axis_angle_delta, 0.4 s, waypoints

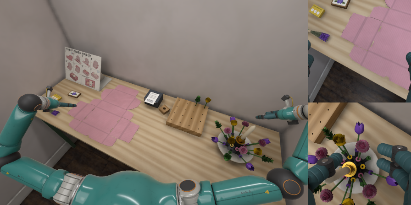R 461 -627 295, 45 26 -85, 31 -94 -12, 47, tips 0 -33 145, 12 32 146, -12 32 146. L 457 465 301, 60 23 -77, 8 -97 -23, 126, tips 0 75 145, 12 -74 147, -12 -74 147. Base. Camera 6 -117 898, 64 7 -76, 9 -100 -2

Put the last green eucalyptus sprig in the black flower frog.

right position: 0.4 0.3 1.0; rotation: -0.91 0.37 -0.16 1.6; gripper: 4.7; thumb: 0.0 0.1 0.0; index: 0.0 0.0 0.0; middle: 0.0 0.0 0.0
left position: 0.0 0.0 0.0
base: 0.0 0.0 0.0
